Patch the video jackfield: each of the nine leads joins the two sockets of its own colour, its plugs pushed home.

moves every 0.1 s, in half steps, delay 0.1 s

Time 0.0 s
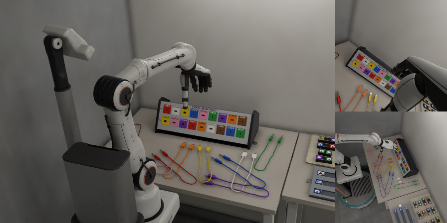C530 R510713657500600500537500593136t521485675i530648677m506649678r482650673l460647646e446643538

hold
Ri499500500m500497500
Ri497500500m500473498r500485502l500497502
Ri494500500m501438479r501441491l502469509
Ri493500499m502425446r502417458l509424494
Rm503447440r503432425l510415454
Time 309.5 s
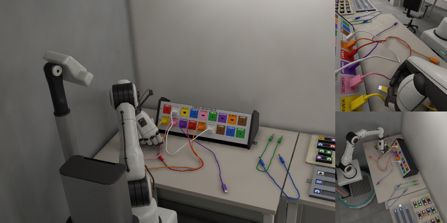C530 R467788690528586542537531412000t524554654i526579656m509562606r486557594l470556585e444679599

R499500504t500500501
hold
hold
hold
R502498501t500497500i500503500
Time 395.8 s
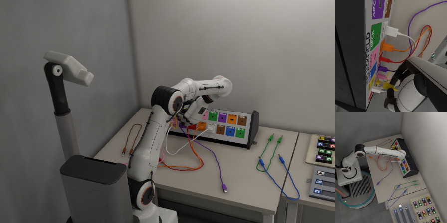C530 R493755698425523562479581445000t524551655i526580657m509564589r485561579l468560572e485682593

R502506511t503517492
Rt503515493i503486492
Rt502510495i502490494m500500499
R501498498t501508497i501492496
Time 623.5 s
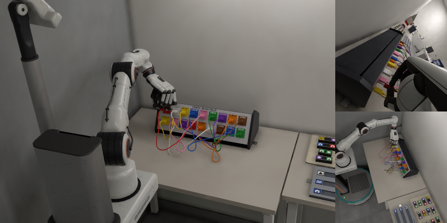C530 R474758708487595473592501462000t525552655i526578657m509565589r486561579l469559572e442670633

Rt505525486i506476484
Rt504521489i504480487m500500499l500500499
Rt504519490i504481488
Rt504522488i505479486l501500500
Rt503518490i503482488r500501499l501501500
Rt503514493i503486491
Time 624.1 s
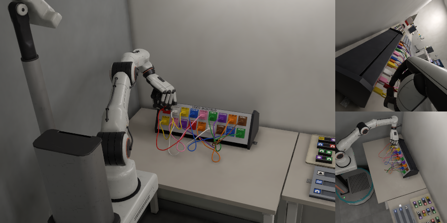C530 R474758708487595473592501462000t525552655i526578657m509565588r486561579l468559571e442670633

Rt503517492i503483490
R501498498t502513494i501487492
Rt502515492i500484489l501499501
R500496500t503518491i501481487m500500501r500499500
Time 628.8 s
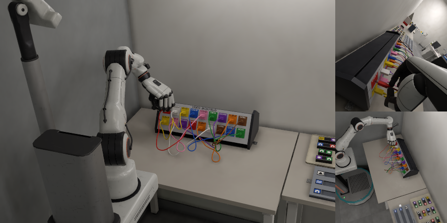C530 R473758706496600492592500460000t524553655i527577658m509561605r486557593l470555584e439654624

R504506512t504527484i506474481m500500495r500500496l501501496
R507508517i506474482m500500495r500500496l501501496
R507510522r500500496
R505512523t505525485m500500496r500501496l501501497
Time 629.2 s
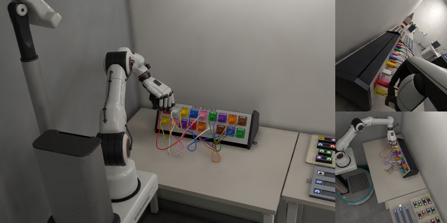C530 R474759708496600493592500460000t524556654i526575657m509562599r486557588l470556579e439657626

R505510523m500500496r500501496l500501497
R505512527
R506512525m500500496r500501496l500501497
R507510522
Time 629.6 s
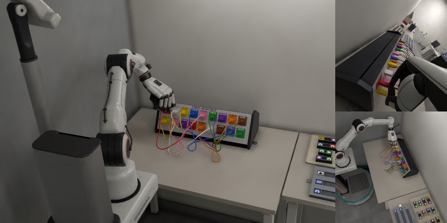C530 R474760709496600493591501459000t524557653i526576656m509562594r486558584l470558576e439660627

R507506517m500501497r499501497l500501498
R505504510
R504502506m500502498r499502499l500501499
R504500506
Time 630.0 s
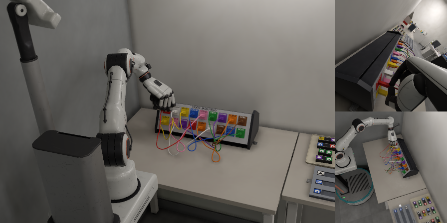C530 R474760709496600493591501459000t524557653i526576656m509563590r486559580l469559573e439658626

R504500506
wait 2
R503500503t504520489i505478486m500500501l501499501
Rt501503501i500497500m500500503r500498503l500500503
R502496501t497482508i496521509m500499508r500498509l502496507
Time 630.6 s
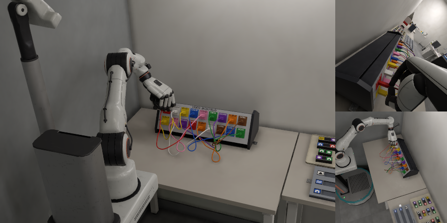C530 R474760709496600493592500460000t524557653i526576657m509564589r485560580l469560573e439658626

R501492498t496472511i495531510m500498509r500498512l501498506
R499482491t496470509i496530507l500499504
R500466483t498484505m500500508r500499504l500500502
R506446472i499508501m500500507r500500502l500500502
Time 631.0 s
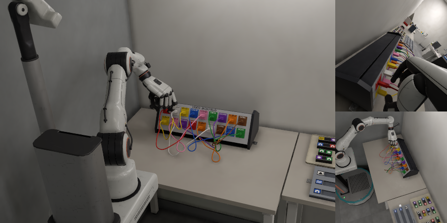C530 R474757708497600492592500460036t519527665i521607667m509562599r486557592l469557580e439655624

R511430462t500500501i500501500l500500502
R519422445499502502500t500501500i500498500l500500502
R526418431t502501499i500497500l501500502
R532424422500502500500t502500499
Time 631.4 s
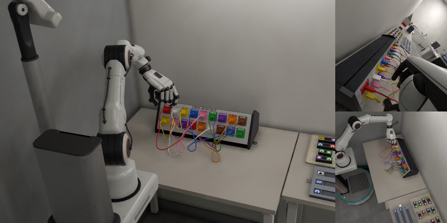C530 R477742699496600493592501460038t519526666i521609667m509562605r486557594l469557582e440641613

R536430415l501499501
R534446416i500499500
R530462426l500499501
R524478445496498499500
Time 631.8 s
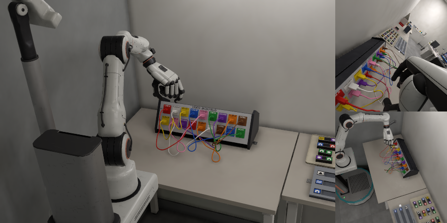C530 R484729682496600494591502459038t521526666i521607667m509562605r486557594l470556584e442628596

R514488465
R507494481
hold
Rl501500500
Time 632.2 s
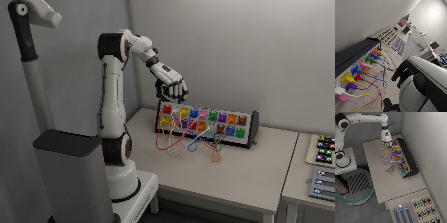C530 R487726675496600493592501460037t521526666i521607667m509562605r486557594l469555584e442626592

hold
hold
hold
hold
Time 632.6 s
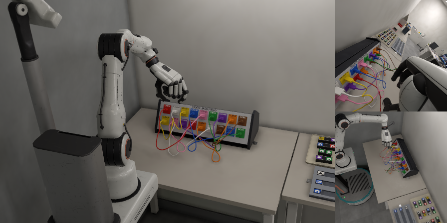C530 R487727676496600493592500460037t521526666i521607667m509562605r486557594l470555584e442627593

hold
hold
hold
hold
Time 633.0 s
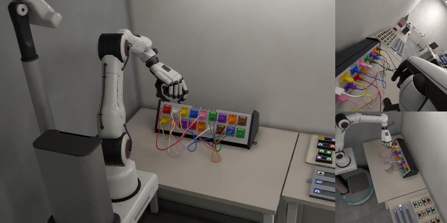C530 R487727676496600493592500460037t521526666i521607667m509562605r486557594l470555584e442627593

hold
hold
hold
hold
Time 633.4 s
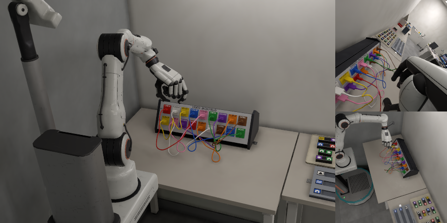C530 R487727676496600493592500460037t521526666i521607667m509562605r486557594l470555584e442627593

done
